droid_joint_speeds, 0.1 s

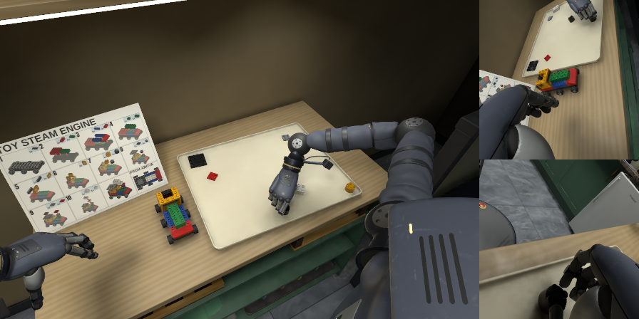R joints 50 94 -72 107 131 -66 -96, 336 -390 21, 0 7 -100, -3 100 7, 12, tips 17 28 106, 18 66 107, 6 43 74, -10 40 66, -22 39 59. L joints 87 23 -53 56 101 -100 -57, 614 131 254, 0 0 -100, 8 100 0, 96, tips 15 12 123, 21 -106 124, 4 -106 125, -13 -107 122, -28 -104 102. Torso joints 635. Base. Camera 216 192 818, 32 -63 -71, -89 -46 2

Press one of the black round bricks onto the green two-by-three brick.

[0.00, 0.00, 0.00, 0.00, 0.00, 0.00, 0.00, 0.92, 0.000, 0.052, -0.001, 0.001, -0.041, 0.010, 0.000, 0.000, 0.000, 0.000, 0.000, 0.000, 0.000, 0.000, 0.000, 0.00, 0.00, 0.00, 0.00, 0.00, 0.00, 0.00, 0.00, 0.000, 0.000, 0.000, 0.000, 0.000, 0.000, 0.000, 0.000, 0.000, 0.000, 0.000, 0.000, 0.000, 0.000, 0.000, 0.000, 0.000, 0.000, 0.00]
